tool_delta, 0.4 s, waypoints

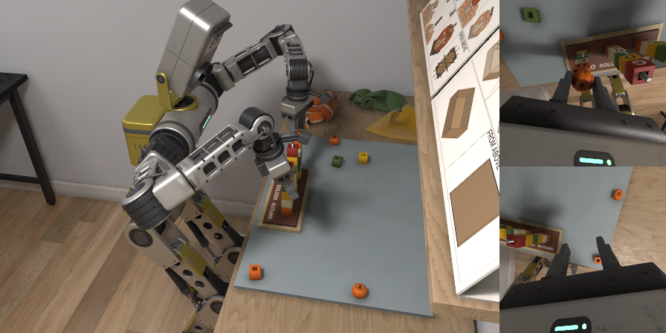R 69 753 940, 36 93 8, 21 1 -98, 47. L 115 822 1298, 0 100 0, -58 0 -81, 36. Base. Camera 1027, -2 59 81, 100 4 0

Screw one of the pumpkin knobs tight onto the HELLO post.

R500500500 L500500501500500599465 B500500500
